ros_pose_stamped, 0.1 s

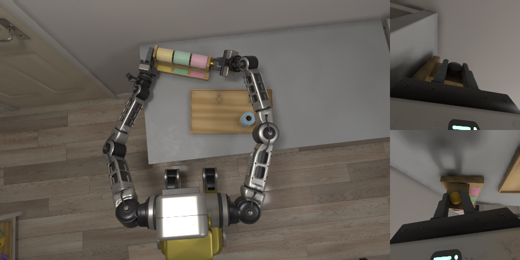R 693 -139 870, 36 57 -73, -93 21 -30, 28. L 763 159 867, 97 -23 -7, 7 -1 100, 33. Base. Camera 210 -36 1905, 16 0 -99, -3 -100 -1
right_pose: {position: {x: 0.6929, y: -0.1394, z: 0.8702}, orientation: {x: -0.620, y: 0.695, z: 0.100, w: 0.350}}
right_gripper: {position: 0.0283}
left_pose: {position: {x: 0.7627, y: 0.1589, z: 0.8674}, orientation: {x: 0.573, y: 0.457, z: 0.422, w: 0.534}}
left_gripper: {position: 0.0329}
base: {forward: 0.0000, left: 0.0000, turn_left: 0.000}

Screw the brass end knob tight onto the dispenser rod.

right_pose: {position: {x: 0.6936, y: -0.1391, z: 0.8706}, orientation: {x: -0.628, y: 0.672, z: 0.042, w: 0.391}}
right_gripper: {position: 0.0421}
left_pose: {position: {x: 0.7629, y: 0.1579, z: 0.8680}, orientation: {x: 0.612, y: 0.479, z: 0.390, w: 0.493}}
left_gripper: {position: 0.0000}
